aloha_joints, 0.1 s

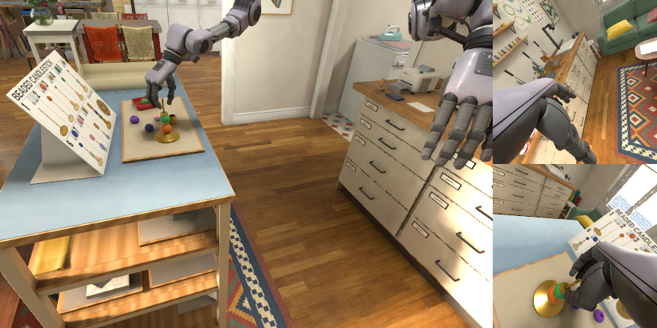R joints -4 6 85 -3 -46 14, 457 -330 146, 0 0 -100, 98 -18 0, 27, tips 15 26 124, 22 67 125, 5 68 125, -12 42 56, -28 39 51. L joints 22 22 85 23 -70 -2, 593 425 333, 0 0 -100, -100 0 0, 96, tips 15 12 123, 26 -105 124, 5 -106 125, -16 -106 122, -40 -102 103. Torso joints 786. Base. Camera 1092 346 542, -72 -38 -58, -51 86 6
[0.384, 0.392, 1.478, 0.404, -1.224, -0.038, 1.00, 0.015, 0.012, 0.123, 0.026, -0.105, 0.124, 0.005, -0.106, 0.125, -0.016, -0.106, 0.122, -0.040, -0.102, 0.103, -0.061, 0.102, 1.492, -0.044, -0.800, 0.238, 0.28, 0.015, 0.026, 0.124, 0.022, 0.067, 0.125, 0.005, 0.068, 0.125, -0.012, 0.042, 0.056, -0.028, 0.039, 0.051, 0.786, 0.000, 0.000, 0.000]

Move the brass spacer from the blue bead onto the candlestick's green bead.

[0.384, 0.392, 1.478, 0.403, -1.224, -0.038, 1.00, 0.015, 0.012, 0.123, 0.026, -0.105, 0.124, 0.005, -0.106, 0.125, -0.016, -0.106, 0.122, -0.040, -0.102, 0.103, -0.070, 0.118, 1.567, -0.025, -0.869, 0.234, 0.51, 0.015, 0.014, 0.124, 0.023, 0.080, 0.125, 0.005, 0.081, 0.125, -0.012, 0.040, 0.063, -0.028, 0.039, 0.057, 0.786, 0.000, 0.000, 0.000]
